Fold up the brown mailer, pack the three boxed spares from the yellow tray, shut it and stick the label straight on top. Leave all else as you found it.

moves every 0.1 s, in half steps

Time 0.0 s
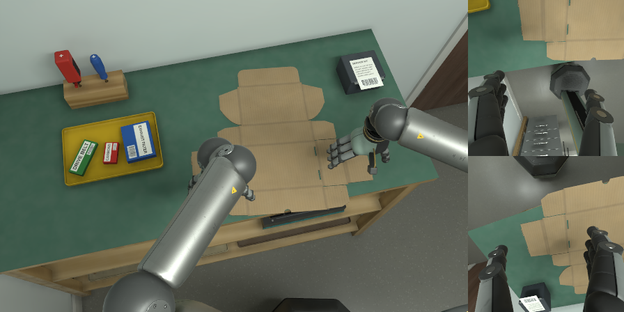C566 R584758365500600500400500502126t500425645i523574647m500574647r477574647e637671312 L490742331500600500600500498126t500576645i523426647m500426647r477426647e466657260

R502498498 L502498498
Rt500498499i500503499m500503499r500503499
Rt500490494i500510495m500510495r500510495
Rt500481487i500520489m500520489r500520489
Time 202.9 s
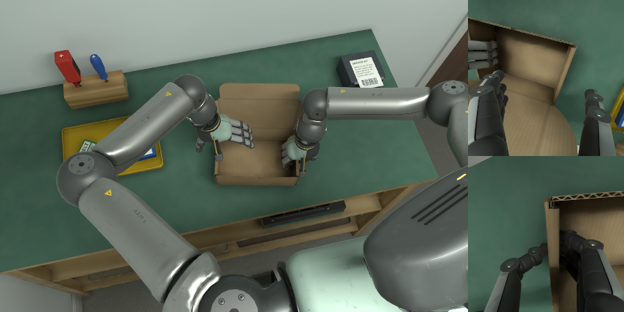C566 R547790378500600505400500500004t500497642i523518645m500518646r477518645e613690365 L489762378520598509403521490126t500576645i523426647m500426647r477426647e435670313

R454498529500490502500 L410506510496498515500
R456498529502490500500 L414506507496498515500e500488502
R456498529502490500500 L414504505496498515500e503482506
R458496527500492500500 L418504505496500515500e505486505
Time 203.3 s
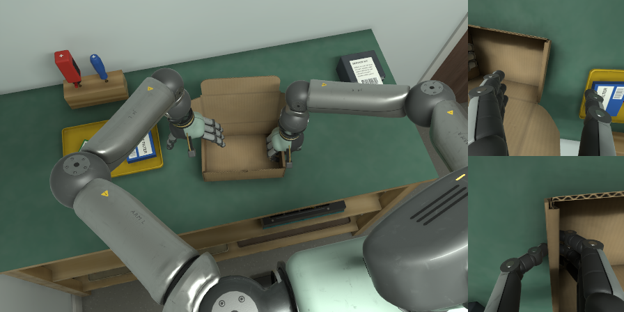C566 R536790385500600505400500492004t500497642i523518645m500518646r477518645e602689365 L468764380510599506401510488126t500576645i523426647m500426647r477426647e433667312

R463496524500494500500 L423508502498500512500e503496504
R467500521502492502500 L427512499498498510500
R469496521502492502500 L431512498497496509500
R476498516500494500500t500517491i500487495m500486494r500486494 L435516496497498509500
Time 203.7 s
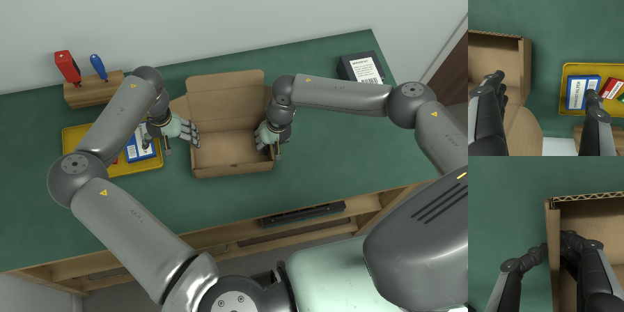C566 R528790391499600505401500487003t500497642i523518645m500518646r477518645e591688362 L451766381502600503401503487126t500576645i523426647m500426647r477426647e433667311

R485498510 L453510495
R495498505 L479502497
L498498498
L506498497500500502500
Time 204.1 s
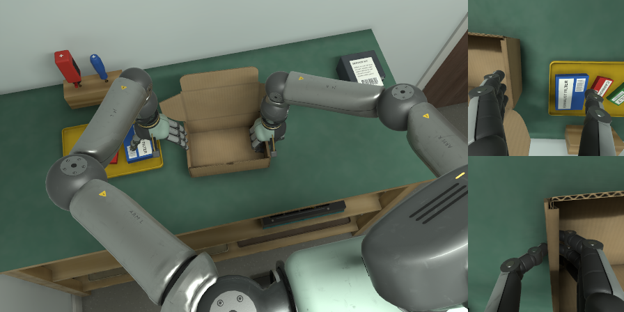C566 R526790392499600505401500485003t500496642i523518645m500518645r477518645e588688361 L444768380500600503401501487126t500576645i523426647m500426647r477426647e433667311

hold
hold
hold
hold
R503498495
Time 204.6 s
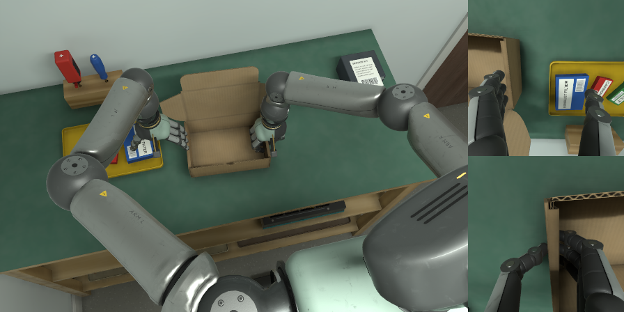C566 R526790392499600505401500485003t500496642i523518645m500518645r477518645e588688361 L445768380500600503401500487126t500576645i523426647m500426647r477426647e433668311

hold
hold
Rt500516492
hold
hold
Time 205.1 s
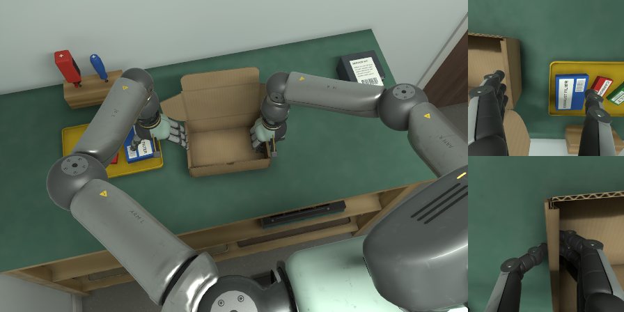C566 R526790392499600505401500486003t500496643i523518645m500518645r477517645e588688361 L445768380500600503401500487126t500576645i523426647m500426647r477426647e433668311

R504506497 L504504499
R504516499 L506510499
R502520500 L506514499
R502520500 L504514499
